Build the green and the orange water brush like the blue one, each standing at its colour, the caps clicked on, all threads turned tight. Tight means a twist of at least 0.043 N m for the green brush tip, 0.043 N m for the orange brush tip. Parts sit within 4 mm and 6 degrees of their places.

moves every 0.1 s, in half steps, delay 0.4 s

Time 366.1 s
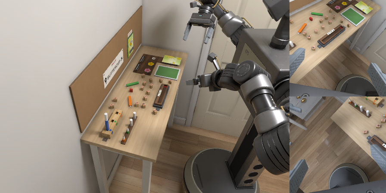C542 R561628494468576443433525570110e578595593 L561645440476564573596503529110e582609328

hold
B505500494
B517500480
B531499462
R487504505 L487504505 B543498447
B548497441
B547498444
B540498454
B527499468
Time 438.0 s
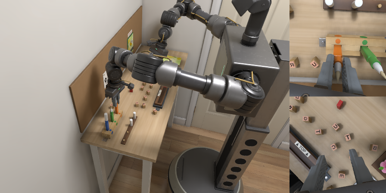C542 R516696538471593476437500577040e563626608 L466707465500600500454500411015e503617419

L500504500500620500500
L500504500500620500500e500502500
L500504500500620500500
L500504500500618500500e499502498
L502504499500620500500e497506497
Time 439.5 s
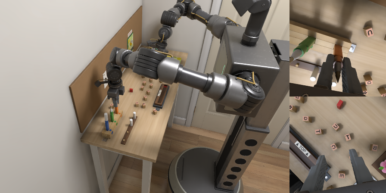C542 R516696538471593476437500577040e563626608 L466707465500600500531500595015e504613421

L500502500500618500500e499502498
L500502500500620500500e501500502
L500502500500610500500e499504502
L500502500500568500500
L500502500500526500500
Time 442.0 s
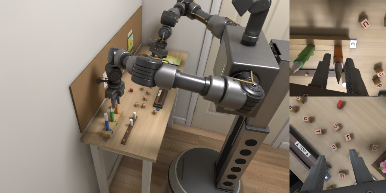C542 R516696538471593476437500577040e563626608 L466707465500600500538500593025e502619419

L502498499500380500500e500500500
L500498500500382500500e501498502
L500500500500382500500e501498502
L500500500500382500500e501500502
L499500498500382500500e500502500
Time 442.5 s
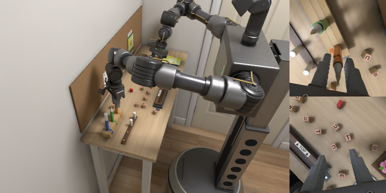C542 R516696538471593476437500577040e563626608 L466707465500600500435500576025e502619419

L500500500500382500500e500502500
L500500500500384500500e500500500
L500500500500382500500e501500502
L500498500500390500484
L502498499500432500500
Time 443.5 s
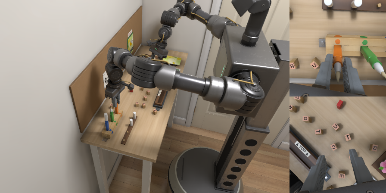C542 R516696538471593476437500577040e563626608 L466707465500600500454499411016e502621419

L500502500500614500500
L500502500499618498500
L500502500499616498500e509472512
L500502500500618500500e506480507
L500502500500618500500e501496498
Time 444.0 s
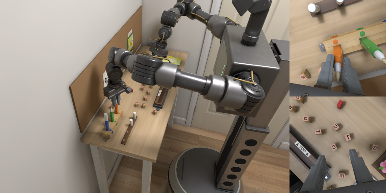C542 R516696538471593476437500577040e563626608 L466707465499600500419499441015e503618419

L500502500500618500500
L500502500500616500500e500500500
L500502500500618500500e499504496
L500502500500616500500e499504496
L500502500500618500500e499502498
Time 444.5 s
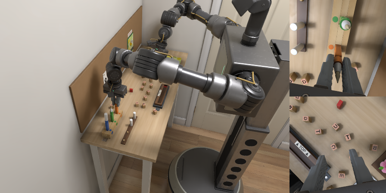C542 R516696538471593476437500577040e563626608 L466707465500600500411500545015e504613421

L500502500500618500500e500500500
L500502500500616500500e500500500
L500502500500616500500e499502498
L500502500500618500500e499502498
L500502500500618500500e499502498
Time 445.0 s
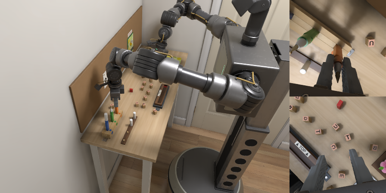C542 R516696538471593476437500577040e563626608 L466707465500600500500500600015e504613421

L500502500500618500500e500500500
L500502500500616500500e500500500
L500502500500618500500e499504496
L500502500500618500500e499502498
L499502498500608500500e501498502
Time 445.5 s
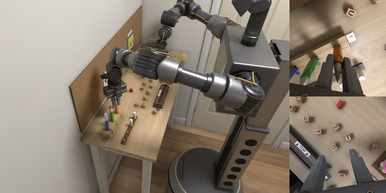C542 R516696538471593476437500577040e563626608 L466707465500600500589500546015e504613421

L500502500500570500500
L500502500500526500510
hold
hold
hold
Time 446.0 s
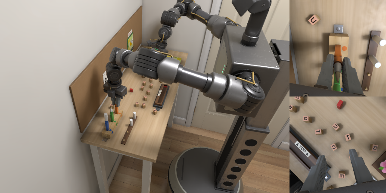C542 R516696538471593476437500577040e563626608 L466707465500600500585500447015e504613421

L500498500500498500500
hold
hold
hold
L499500498500450500500
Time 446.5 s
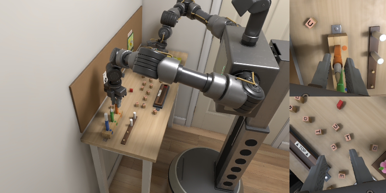C542 R516696538471593476437500577040e563626608 L466708465500600500582500443025e504613421

L499500498500402500500
L499500498500384500500
L500500500500382500500
L500500500500384500500
L500500500500382500500e497514497
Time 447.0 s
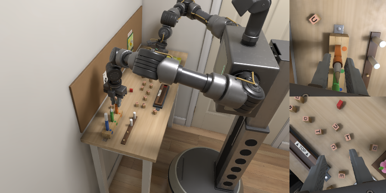C542 R516696538471593476437500577040e563626608 L466707465500600500594500465025e504613421

L500500500500384500500e500502500
L501500502500384500500e500500500
L502500499500382500500e499500498
L502500499500382500500e500498500
L500500500500382500500e501498502
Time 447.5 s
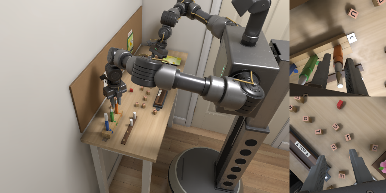C542 R516696538471593476437500577040e563626608 L466708465500600500574500568025e502620419

L500500500500384500500e501498502
L500500500500382500500e501498502
L500498500500382500500e501498502
L500498500500382500500e500502500
L499500498500384500500e499502498
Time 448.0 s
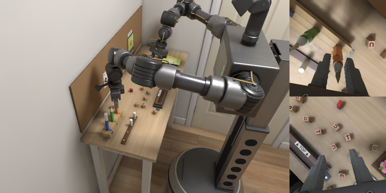C542 R516696538471593476437500577040e563626608 L466708465500600500473500596025e502620419

L499500498500382500500e500500500
L500500500500382500500e501500502
L502500499500384500500e500502500
L502500499500382500500e500500500
L500500500500382500500e501498502
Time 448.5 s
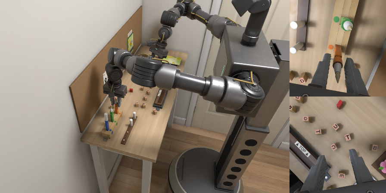C542 R516695538471593476437500577040e563626608 L466707465500600500402500520025e502620419

L500500500500390500484e501500502
L500500500500430500500
hold
hold
L500498500502508499500
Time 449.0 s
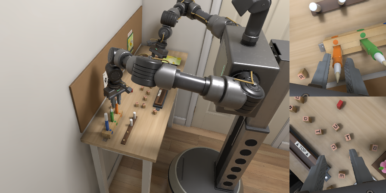C542 R516696538471593476437500577040e563626608 L466707465500600500437499422025e502620419

L500500500502548499500
L500500500500594500500
L501500502500614500500e507472513
L501500502500616500500
L502500499500616500500
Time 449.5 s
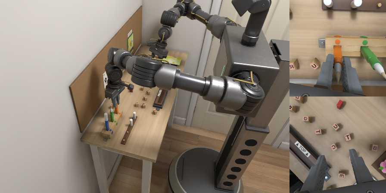C542 R516696538471593476437500577040e563626608 L466707465500600500448500415015e502620419

L502500499500618500500e504486501
L500500500500618500500e501496498
L499500498500618500500e499502496
L500500500500616500500e499504496
L500500500500616500500e500500500
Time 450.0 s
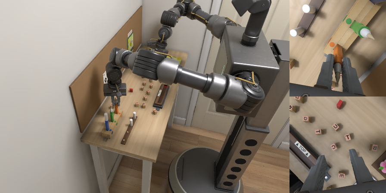C542 R516696538471593476437500577040e563626608 L466708465500600500400500503015e504614421

L500500500500618500500e500500500
L500500500500618500500e499502498
L502500499501618502500e499500498
L500500500500616500500e502496499
L500500500500618500500e501498502
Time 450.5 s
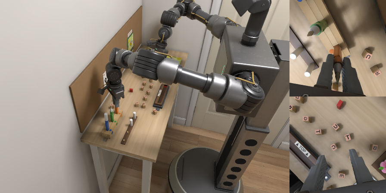C542 R516696538471593476437500577040e563626608 L466708465500600500457500590015e504614421

L500500500500618500500e500500500
L500500500500618500500e499502498
L500500500500618500500e499502498
L500500500500618500500e501496498
L502500499500618500500e501496498
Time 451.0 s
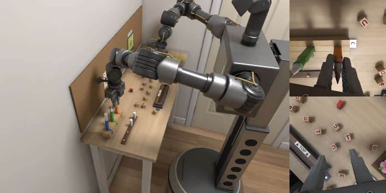C542 R516696538471593476437500577040e563626608 L466708465500600500561500579015e504613421

L500500500500618500500e499502498
L500500500500610500500
L500500500500570500500
L500500500500526500510
hold
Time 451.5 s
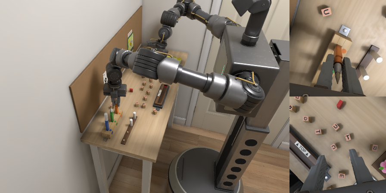C542 R516696538471593476437500577040e563626608 L466708465500600500598500482015e504613421

hold
hold
hold
hold
L500498500500450500500
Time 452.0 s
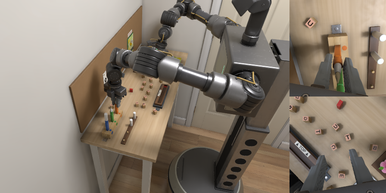C542 R516696538471593476437500577040e563626608 L466708465500600500582500443025e504612422

L500498500500402500500
L499500498500384500500
L501502498500382500500
L502500499500382500500
L500500500500384500500e497516495
L500500500500382500500
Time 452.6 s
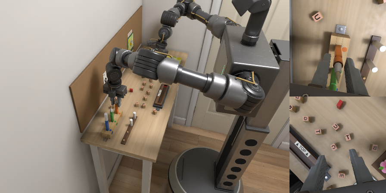C542 R516696538471593476437500577040e563626608 L466708465500600500597500475025e504614421

L500500500500382500500e500500500
L502500501500384500500e501494504
L502498499500384500500e501496502
L500500500500382500500e500502500
L500500500500382500500e500500500
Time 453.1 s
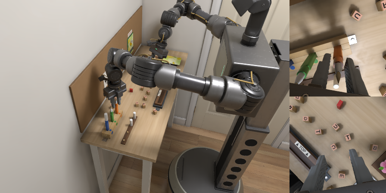C542 R516696538471593476437500577040e563626608 L466708465500600500565500576025e502621418

L500500500500384500500e500500500
L500500500500384500500e500500500
L500500500500382500500e501500502
L500498500500382500500e501498502
L500498500500384500500e501498502
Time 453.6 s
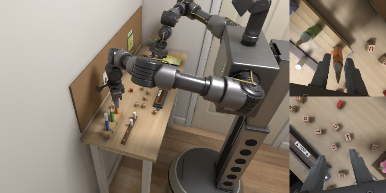C542 R516696538471593476437500577040e563626608 L466708465500600500462500593025e502620419

L500500500500384500500e501500502
L502500499500384500500e501498502
L502500499500384500500e500500500
L500500500500382500500e500502500
L499500498500390500475e501498502
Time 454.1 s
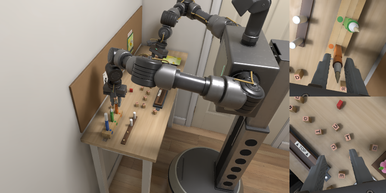C542 R516696538471593476437500577040e563626608 L466708465500600500400500509025e502620419

L500500500500430500500
hold
hold
L500500500500508500500
L500500500500546500500
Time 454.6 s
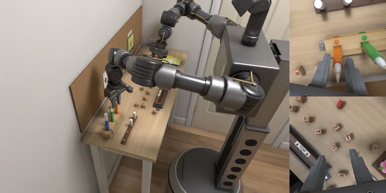C542 R516696538471593476437500577040e563626608 L466708465500600500445500417023e502620419

L500500500500590500500e505476505
L500500500500610500500
L500500500500612500500
L500500500500612500500
L500500500500612500500e502494499
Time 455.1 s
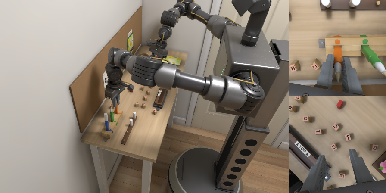C542 R516696538471593476437500577040e563626608 L466708465500600499442499418015e503619419

L500500500500612500500
L500500500500612500500e500500500
L502500499500612500500e498504501
L499500498500612500500e498506499
L500500500500612500500
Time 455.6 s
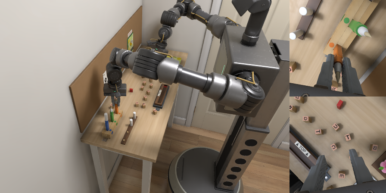C542 R516696538471593476437500577040e563626608 L466708465499600500400499509015e504614421

L500500500500614500500e501500502
L502500499498612501500e499504498
L500500500500612500500
L500500500500612500500e501498502
L500500500500614500500e499504496
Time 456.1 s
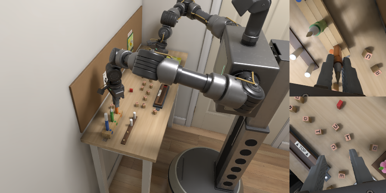C542 R516696538471593476437500577040e563626608 L466708465500600501458500591015e504613421

L499500498500614500500e499504496
L499500498500612500500e499500498
L500500500500612500500e499502498
L500500500500612500500e500500500
L500500500500614500500e501500502
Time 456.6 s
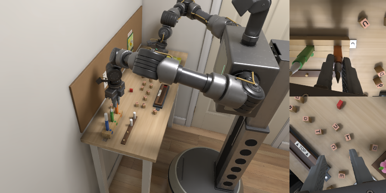C542 R516696538471593476437500577040e563626608 L466708465500600500558500581015e504614421

L500500500500614500500e501500502
L500500500500614500500
L500500500500606500500e504488501
L500500500500568500500
hold
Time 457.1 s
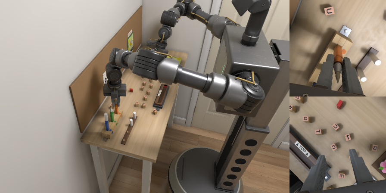C542 R516696538471593476437500577040e563626608 L466708465500600500599500490015e504614421

hold
hold
L500500500500500500519
hold
hold
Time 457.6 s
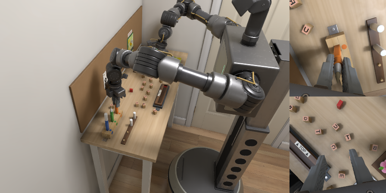C542 R516696538471593476437500577040e563626608 L466708465500600500568500427015e504612422

hold
L500484500
L500454500
L502434499503484503500
L506430498506454509500
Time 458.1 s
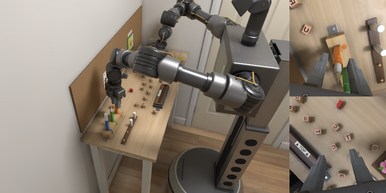C542 R516696538471593476437500577040e563626608 L466708465500600500568500427034e504612422

L518442497511428512500
L536464497514416513500
L548486496518412512500
L552502495521410511500
L551514497525410510500e496516445
